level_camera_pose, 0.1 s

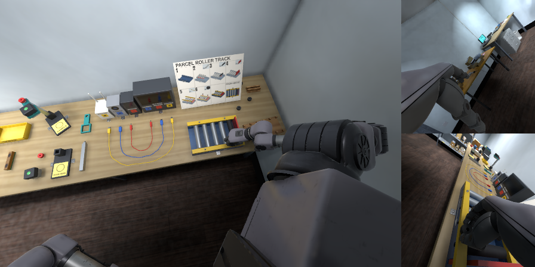R 185 847 276, 0 100 -1, -99 0 12, 21, tips 14 28 124, 22 63 125, 5 65 125, -11 40 60, -27 38 55. L -487 627 -348, 4 89 -45, 36 41 84, 96, tips 15 12 123, 26 -105 124, 5 -106 125, -16 -106 122, -40 -102 103. Base. Head -60 68. Camera 924, 0 93 37, 100 0 0
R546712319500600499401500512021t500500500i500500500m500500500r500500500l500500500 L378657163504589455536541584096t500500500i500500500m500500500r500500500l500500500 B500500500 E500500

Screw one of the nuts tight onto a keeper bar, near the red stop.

R546712319500600500409500540006t503520494i499490497m500489496r500501497l500501498
